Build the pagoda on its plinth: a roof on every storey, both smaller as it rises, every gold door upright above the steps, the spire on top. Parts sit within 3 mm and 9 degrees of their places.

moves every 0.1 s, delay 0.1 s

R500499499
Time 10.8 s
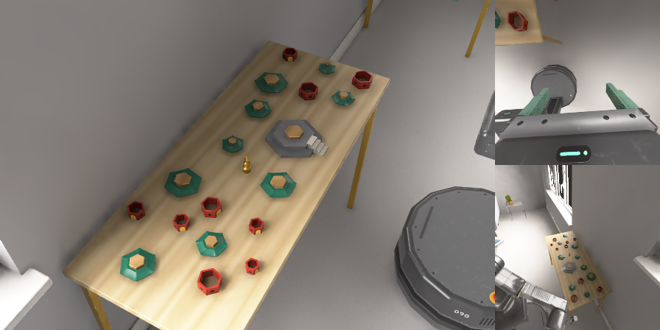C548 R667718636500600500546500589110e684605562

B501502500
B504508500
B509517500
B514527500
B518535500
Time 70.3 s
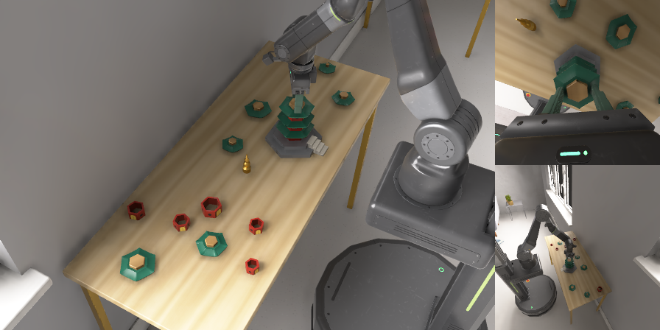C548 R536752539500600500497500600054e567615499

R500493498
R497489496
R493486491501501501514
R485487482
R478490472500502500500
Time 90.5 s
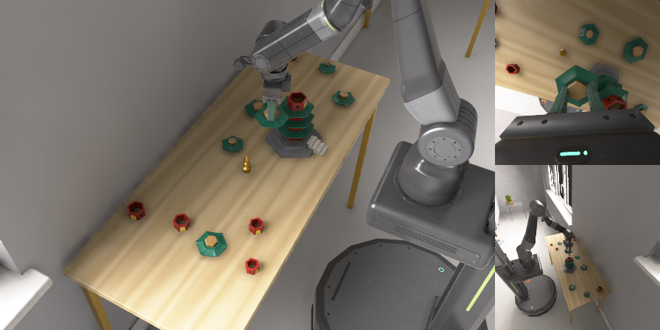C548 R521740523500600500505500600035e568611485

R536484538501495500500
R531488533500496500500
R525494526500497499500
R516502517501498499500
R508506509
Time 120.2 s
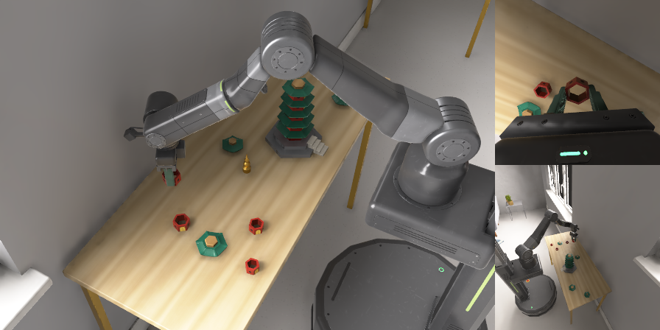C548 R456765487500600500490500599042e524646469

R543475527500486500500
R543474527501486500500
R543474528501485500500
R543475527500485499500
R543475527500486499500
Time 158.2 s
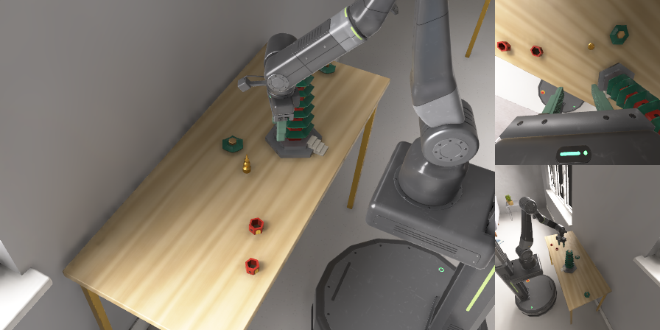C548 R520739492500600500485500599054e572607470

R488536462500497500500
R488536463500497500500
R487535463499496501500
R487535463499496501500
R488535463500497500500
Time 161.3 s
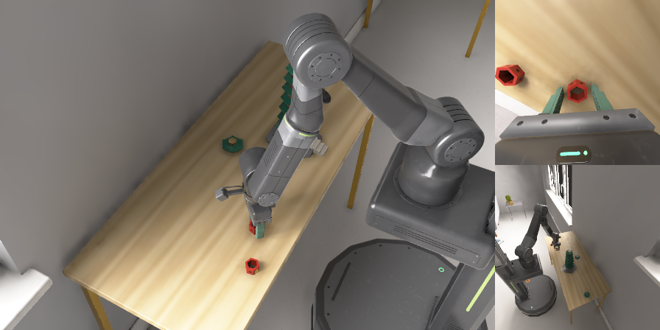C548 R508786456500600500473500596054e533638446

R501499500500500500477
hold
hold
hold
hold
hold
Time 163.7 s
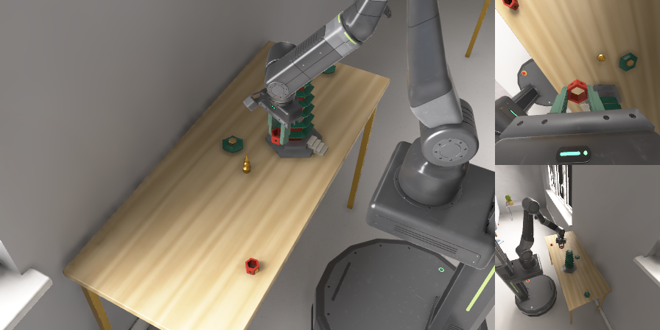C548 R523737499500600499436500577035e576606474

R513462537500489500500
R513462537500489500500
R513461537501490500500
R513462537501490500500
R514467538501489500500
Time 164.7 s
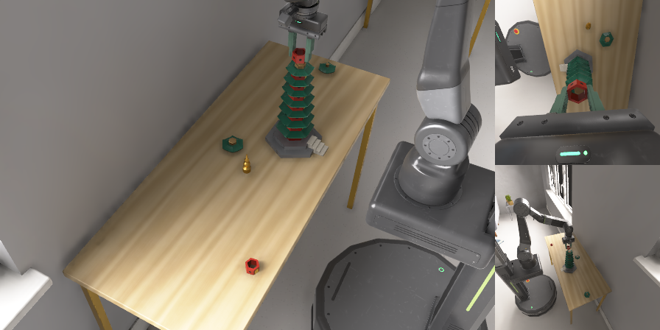C548 R536708538500600499413500549035e592602481

R502508503
R501505501
R500502500
hold
hold
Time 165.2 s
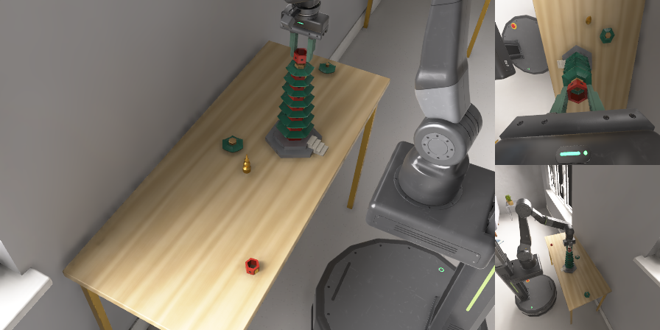C548 R537711539500600500412500548035e590603482

hold
hold
R500500498
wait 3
R500502499
R500506499
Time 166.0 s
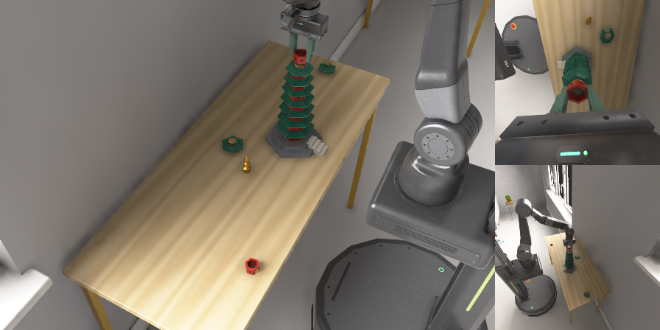C548 R536712539500600500412500548035e590603482

R501509499
R501510500
R501508500
R501506499
hold
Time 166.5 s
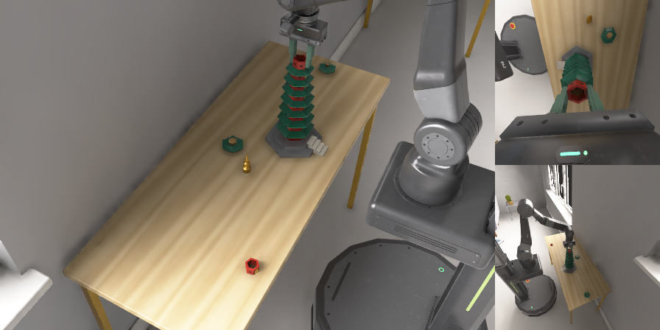C548 R536716539500600500412500548035e588603484

R500501499
hold
hold
R501501499500500500515
hold
hold
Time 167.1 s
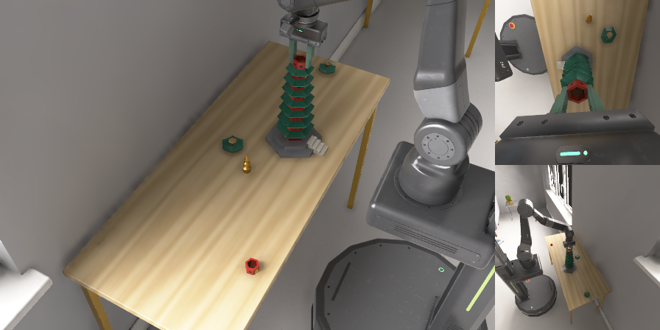C548 R536716539500600501412500548035e588603484

R500501500
hold
hold
hold
R500496499
R500492499
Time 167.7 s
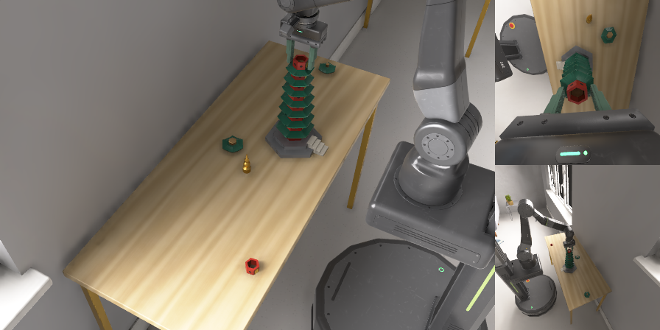C548 R536716539500600500412500548050e588603484

R498485499
R494480499500501500490
R483480497500504500500
R471485495500506500500
R462497494500508500500
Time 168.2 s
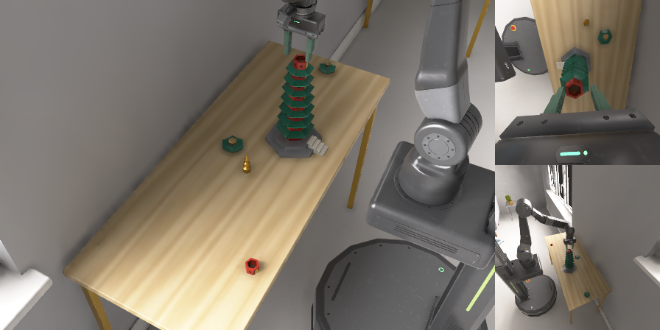C548 R531708538500600501414500551050e588603482

R458509494500510500500
R461523494499511500500
R466534494500511501500
R470542495500511501500
R473545495500510501500
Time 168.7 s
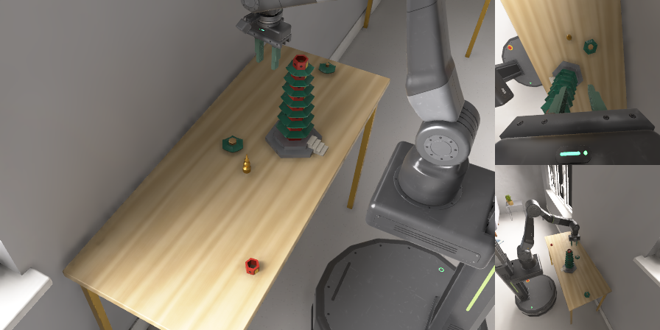C548 R511718535500600500425500566040e570610487

R474547496500510501500
R474547495500511501500
R474546495500511500500
R475546496500510500500
R479546497500508501500
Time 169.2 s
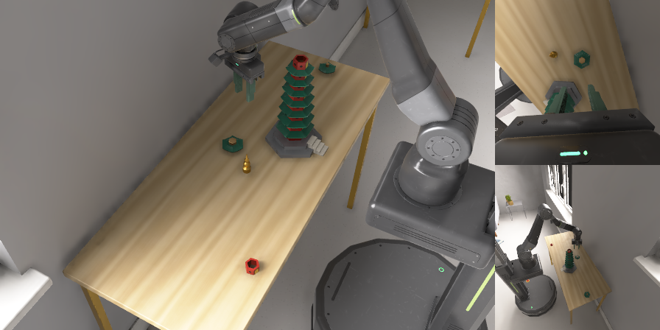C548 R496744533501600500440501580040e549624493

R485546497500506501500
R491545498500504501500
R496544499
R500539500
R501532500
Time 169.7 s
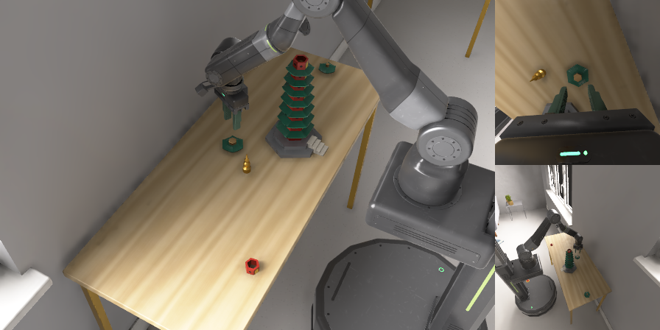C548 R490768532500600499446501584040e536639497

R501521500
R501511500
R501503500
R501501500
hold
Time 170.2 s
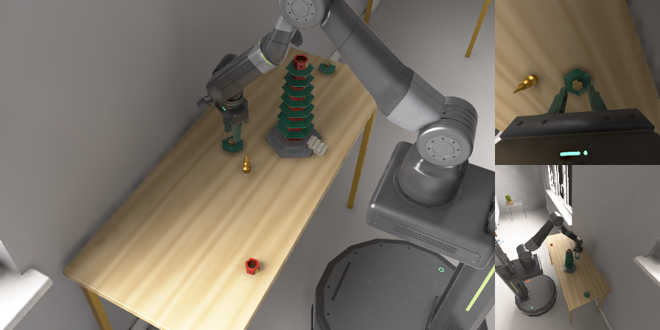C548 R490776532500600500446500584040e533643498

hold
R501507499
R501515499
R500516500
R500511500
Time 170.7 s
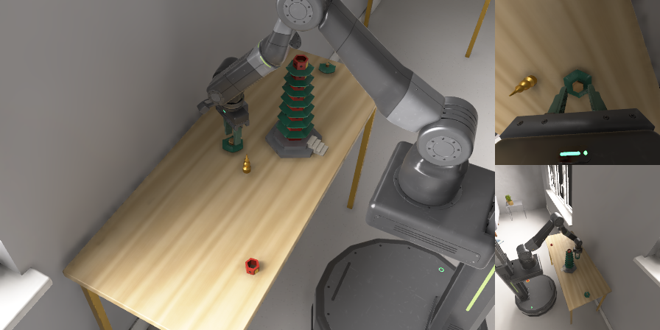C548 R490781532500600500446500584040e531646499

R501505500
hold
hold
R501499500500500500477
hold
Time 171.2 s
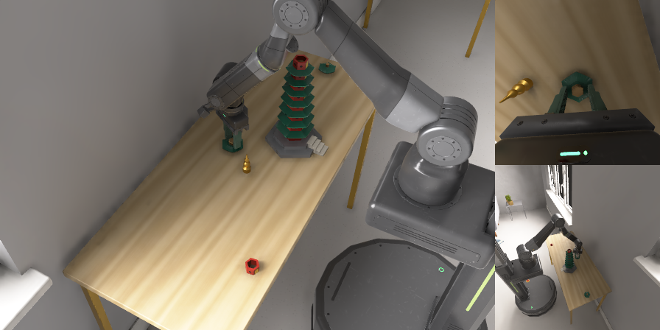C548 R490783532500600500446500584040e530647499

hold
hold
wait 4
R500496499501500500492
R500490499
R501478500
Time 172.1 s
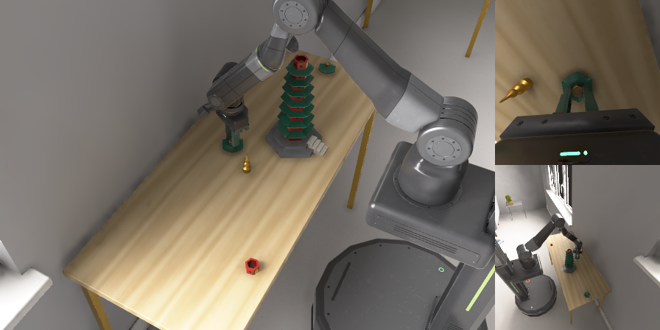C548 R490782532500600500446500584021e531646498

R501468500
R501458500
R501452500
R503448500499501500500
R506449500499503500500
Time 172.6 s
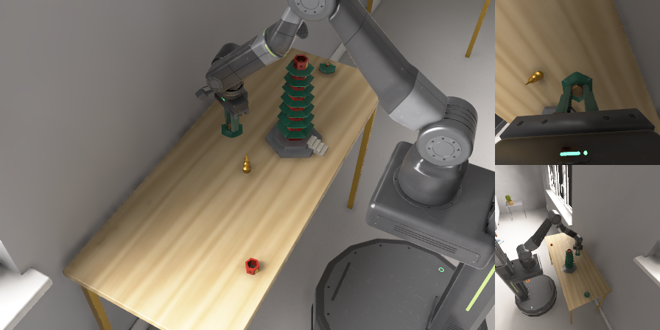C548 R490762532500600500446500584021e541632495

R512450501500505500500
R517451502500507499500
R522451503500509499500
R525452504500510500500
R527453504500511500500
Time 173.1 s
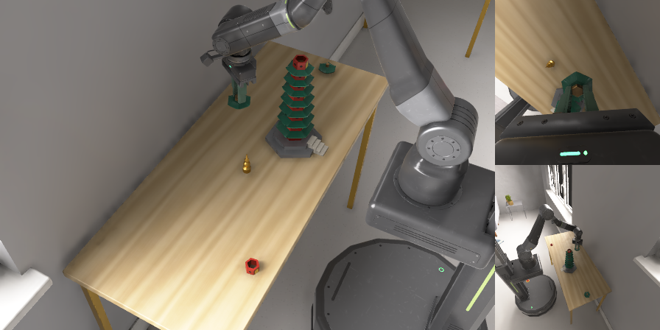C548 R498736533500600500457500590021e559617490

R526452503500511500500
R526452503500511500500
R527453503500511499500
R529457504500511499500
R532462504500511500500
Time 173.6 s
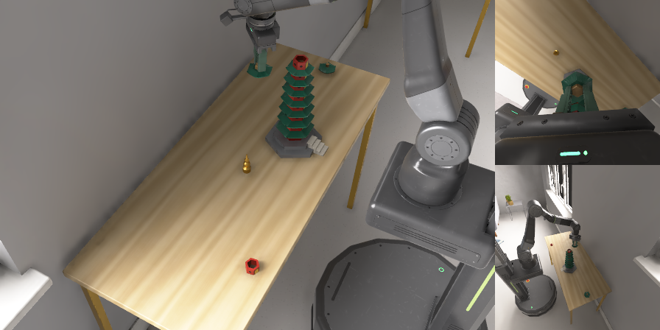C548 R512711535500600500476500597021e578606484

R538472505500511500500
R542482506500510500500
R540495505499509500500
R534504504500507499500
R522509503500505499500
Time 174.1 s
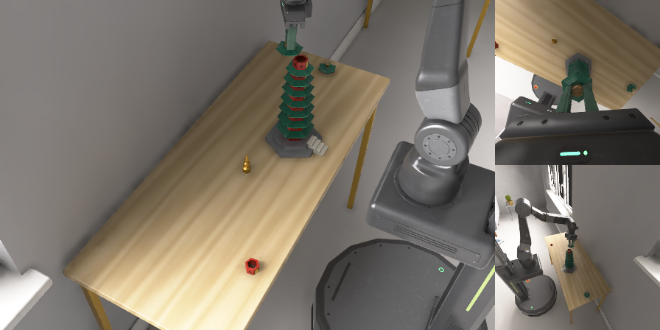C548 R532701538499600499495501600021e593602480

R511510501
R504508501
R502505500
hold
R500500499
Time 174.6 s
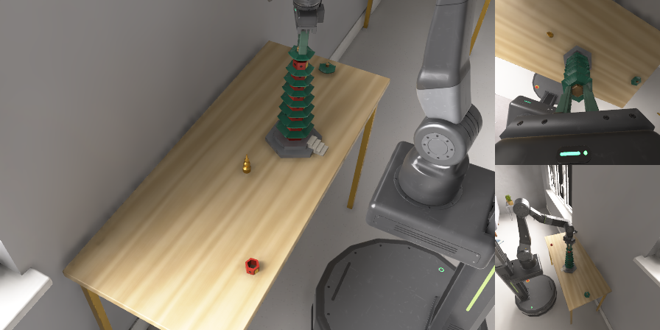C548 R537705539500600499498501600021e593602481

hold
hold
R500502500
R500504500
R500507499
R501507499
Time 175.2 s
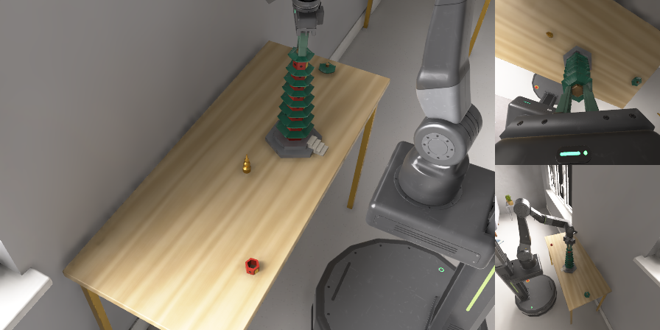C548 R536707539500600499498501600021e592602481

R501506499
R501504500
hold
R501501499
hold
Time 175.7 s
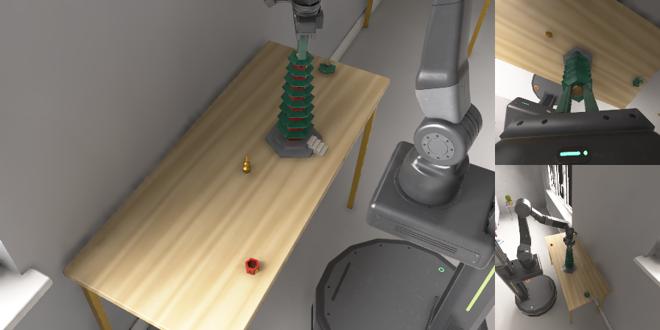C548 R536709539500600499498501600021e591602482

hold
R500500500500500500515
hold
hold
R501500499
R501500499
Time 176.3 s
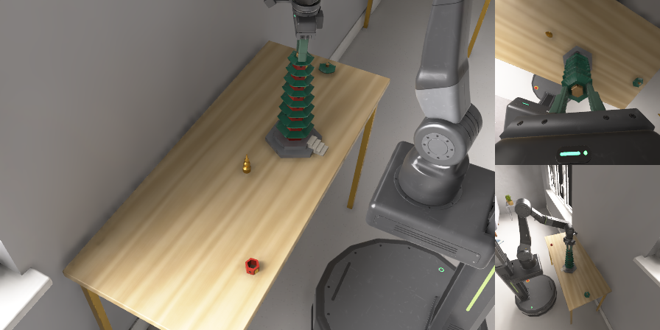C548 R536709539500600499498501600036e591602482

hold
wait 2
R500496499
R500492499
R500485496
R499480492500501500514
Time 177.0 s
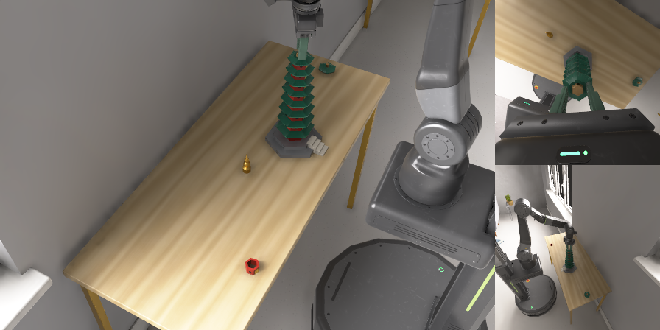C548 R536706538500600499498501600036e593602481

R496483482500502500500
R492491471500503500500
R489504460500503500500
R488516455500503500500
R488526454500504500500
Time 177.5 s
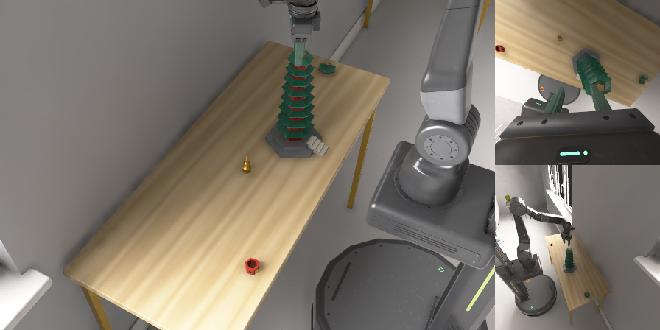C548 R532705522500600500502500600050e596600474

R488531454500504500500
R488532454500504500500
R488532455499504500500
R488532455499504501500
R488533455500505501500
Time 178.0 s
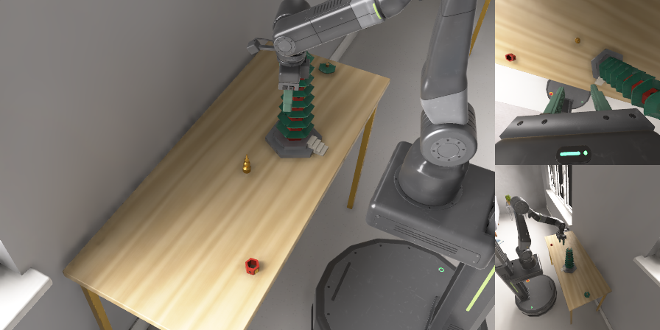C548 R525722498500600500510500599050e589602470

R487532455500505501500
R487532455499504500500
R488532455499504500500
R488533455499504500500
R488532454499504501500
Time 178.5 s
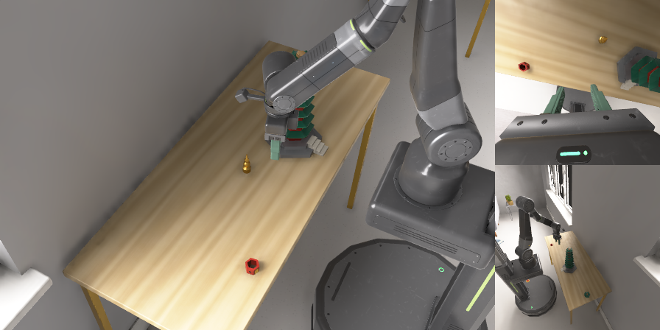C548 R518739474501600500518500598050e573607462

R487532455500504501500
R487532455500504500500
R487532455499504500500
R488532455499504501500
R488532455499504501500
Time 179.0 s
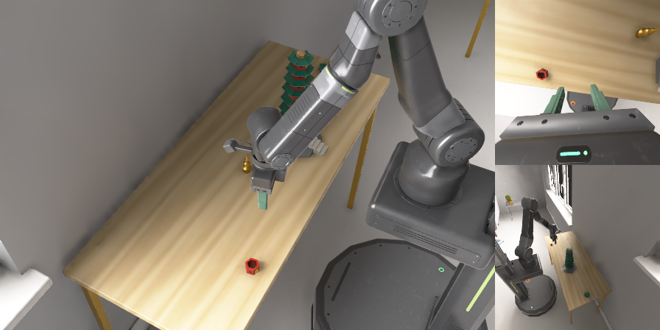C548 R512756450500600501526499597050e557617447

R488532455499504500500
R487532457499504500500
R489530463500504501500
R492527470500503501500
R495522481
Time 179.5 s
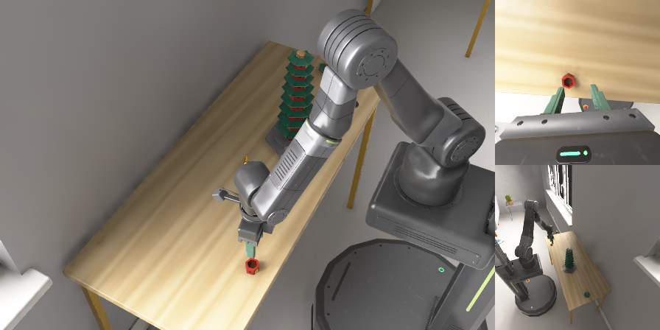C548 R506773428500600501532499595050e546631431

R498517490499501500500
R500510497
R500505500
hold
R501500500
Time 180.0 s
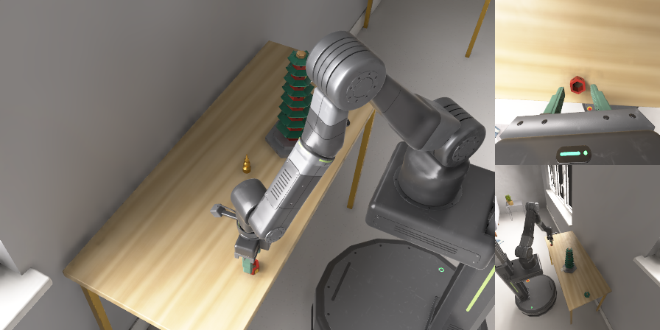C548 R505778426500600500533500594050e543635428

hold
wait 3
R501499501
R501499502
hold
hold
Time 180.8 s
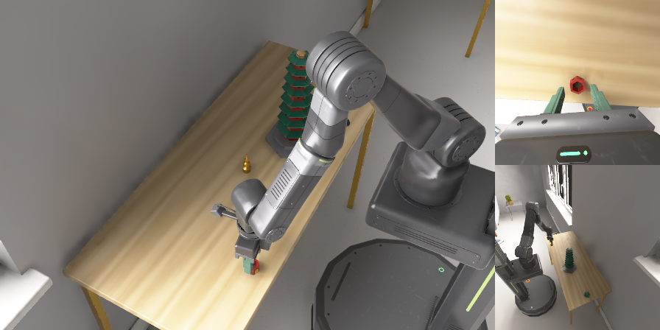C548 R505778426500600500533500594050e543635428

hold
R501509500
R501518500
R501518500
R501512501
R500506501
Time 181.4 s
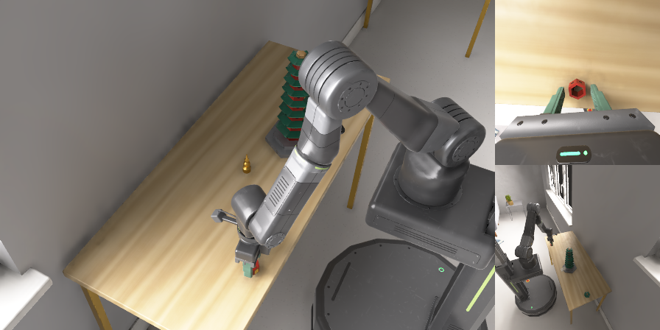C548 R505785426500600500533500594050e539640426

hold
R501499500
R501499500500500500477
R501499500
hold
hold
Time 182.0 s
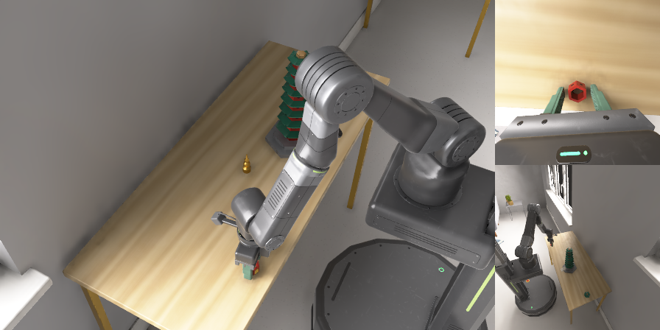C548 R505786426500600500533500594043e539641426

hold
hold
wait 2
R501497501500500500492
R501493503
R503485509500499500500
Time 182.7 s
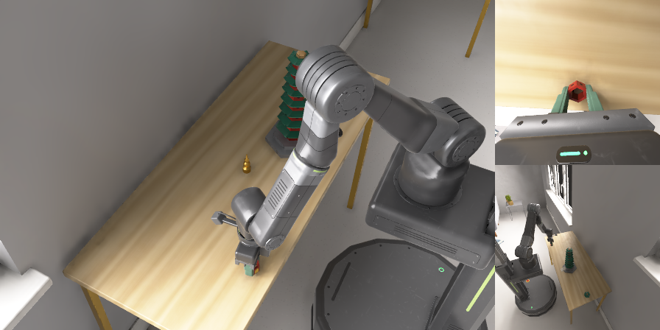C548 R505785426500600500533500594032e539640426

R505478517500498500500
R508471527500498501500
R511467535500497500500
R513464541500496500500
R513464543500496500500
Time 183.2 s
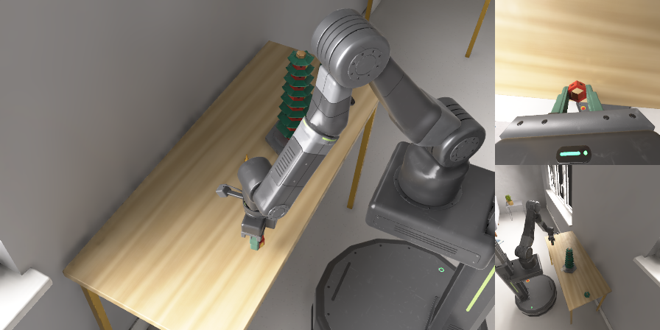C548 R509769441500600500528500596031e547626439

R513465543501496500500
R513465543501496500500
R512465543501496500500
R512465543500496500500
R513465543500496499500
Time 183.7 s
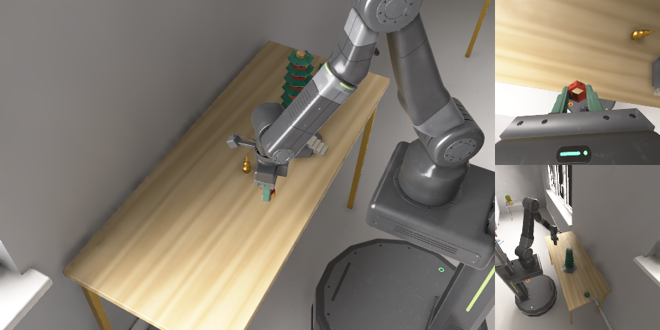C548 R516751464500600500521500598031e562612456

R513465543501497499500
R513465543501497500500
R513465543500496500500
R512465543500496500500
R512465543501496500500
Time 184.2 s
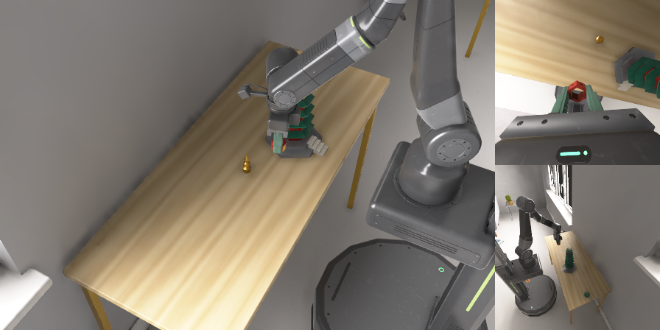C548 R522732487500600499514501599031e580604468

R512465543501496500500
R512465543501496499500
R511465544501496499500
R512465543501496500500
R512465543500496500500
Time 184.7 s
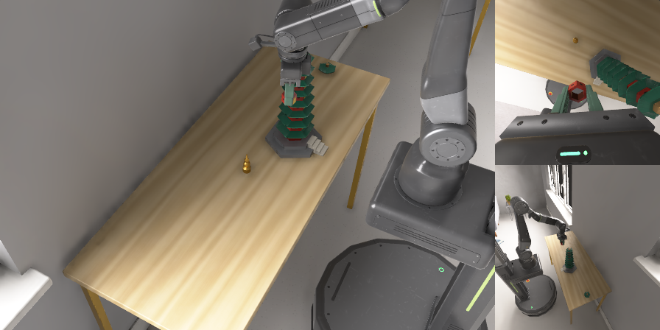C548 R529714510500600500507500600031e594601472

R512465543500496500500
R512469544501496500500
R512475544501497499500
R511486540500497499500
R509496533500497500500
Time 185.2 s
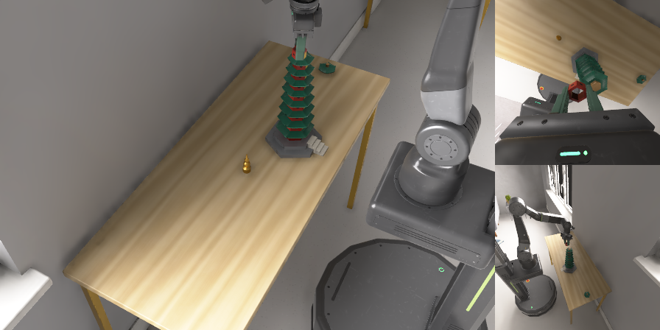C548 R535699533500600500500500600031e596601477

R506504522
R503508511
R501508504
R501505501
R501502499
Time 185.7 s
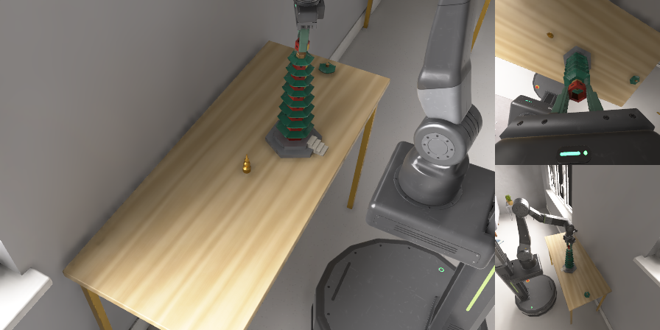C548 R536703539500600500498500600031e594601480

hold
R500500499
hold
hold
hold
hold
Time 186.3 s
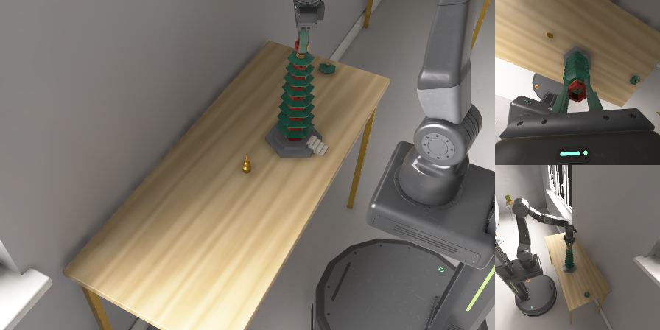C548 R536703539500600500498500600031e594601480

R500500498
hold
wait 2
R501502500
R501505500
R501509499
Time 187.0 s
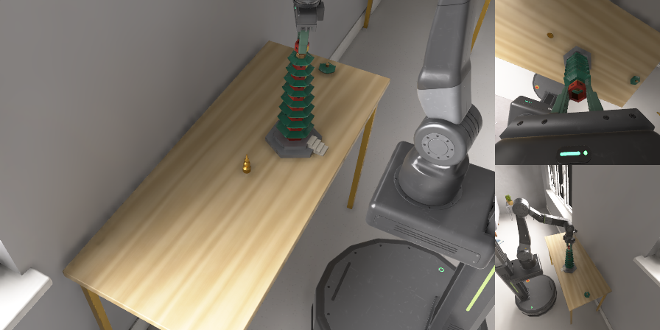C548 R536704539500600500498500600031e593602480

R500510499
R500508500
R501506500
hold
hold
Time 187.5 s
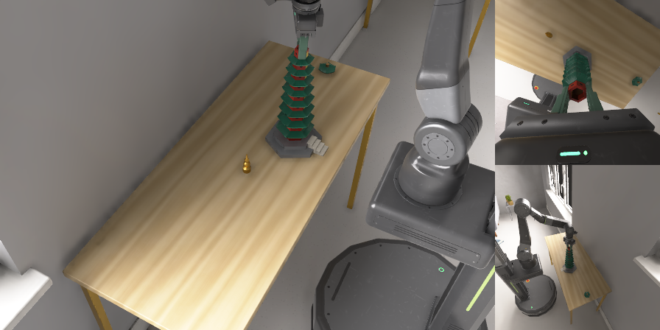C548 R536708539500600500498500600031e592602481

R500500499
hold
R500500499500500500515
hold
hold
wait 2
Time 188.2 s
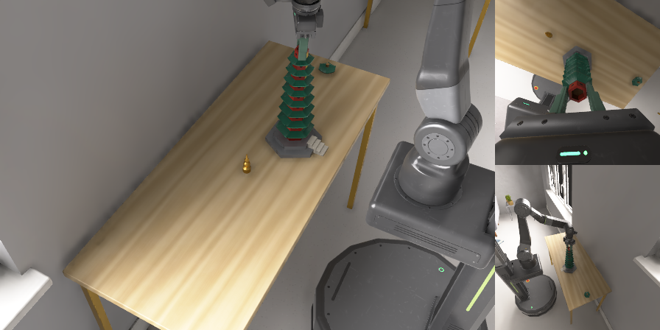C548 R536708539500600500498500600046e592602481

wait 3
R501496500
R501492500
R502485502
R503480506500499500528
R507480516
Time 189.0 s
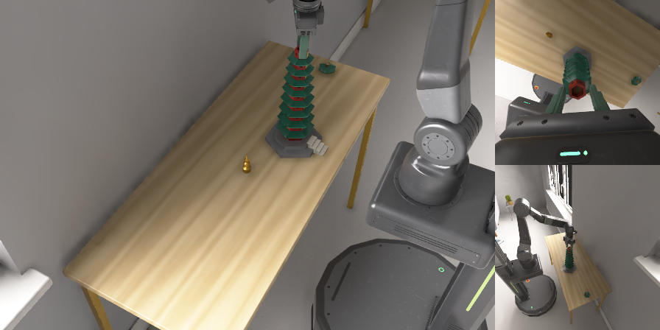C548 R537704540500600500498500600046e594601480

R511485527500498500500
R515496537500497500500
R517507543500497500500
R517519543500497500500
R516527540501497500500
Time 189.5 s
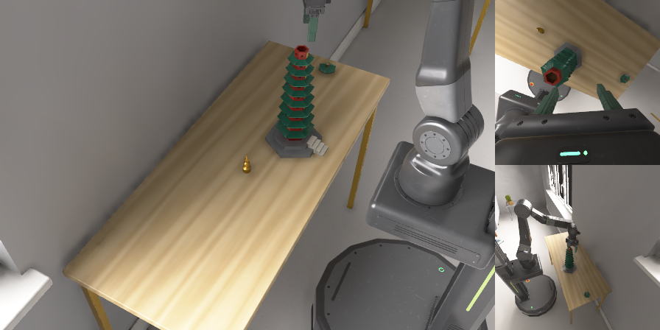C548 R543701557500600499494501600074e590604490

R515534537501497500500
R515537536501497500500
R515538536501497500500
R515537536501497500500
R515538535500497500500
